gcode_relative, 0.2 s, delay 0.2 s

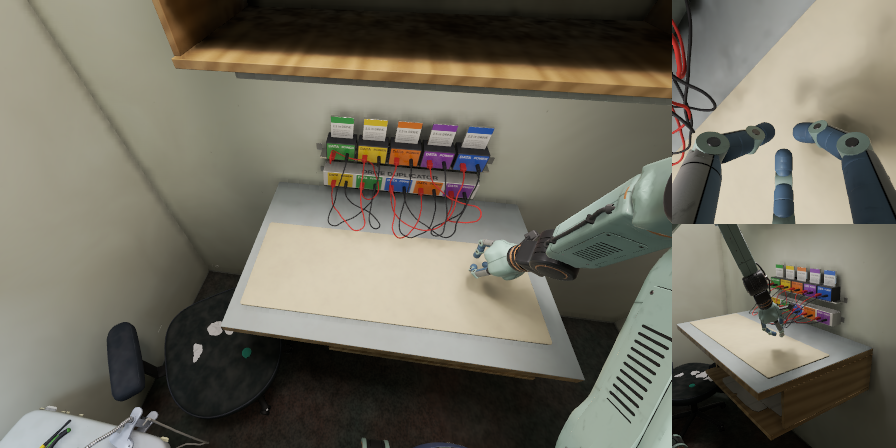R 507 -112 905, 47 13 -87, -82 -30 -49, 21, tips 0 -19 147, 16 9 146, -16 9 146. Base. Head 8 50. Camera 46 221 1555, 64 9 -77, 14 -99 0

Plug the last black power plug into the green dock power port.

G91 G1 X1.1 Y-13.4 Z-18.2 A0.4 B0.1 C0.2 S21.6
